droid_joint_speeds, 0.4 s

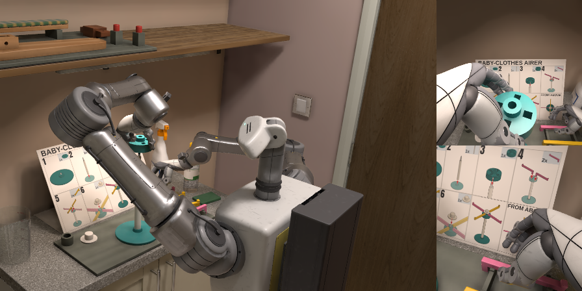R joints 51 73 -46 102 -106 45 -125, 657 -238 86, 10 49 -86, 99 -8 6, 34, tips 15 26 134, 26 75 135, 6 76 136, -11 43 72. L joints 132 52 -96 104 -89 57 -68, 561 -57 350, 14 -51 -85, -97 -25 0, 74, tips 11 -5 134, 26 -95 136, 7 -96 135, -11 -46 60. Torso joints 637. Base. Camera -482 1005 922, 53 -77 -36, -80 -59 8

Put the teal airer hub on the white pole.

[0.00, 0.00, 0.00, 0.00, 0.00, 0.00, 0.00, 0.67, 0.000, 0.000, 0.000, 0.000, 0.000, 0.000, 0.000, 0.000, 0.000, 0.000, 0.000, 0.000, -0.06, -0.03, -0.03, 0.10, -0.15, -0.05, 0.15, 0.42, 0.000, 0.000, 0.000, 0.000, 0.000, 0.000, 0.000, 0.000, 0.000, 0.000, 0.000, 0.000, 0.000, 0.000, 0.000, 0.000]
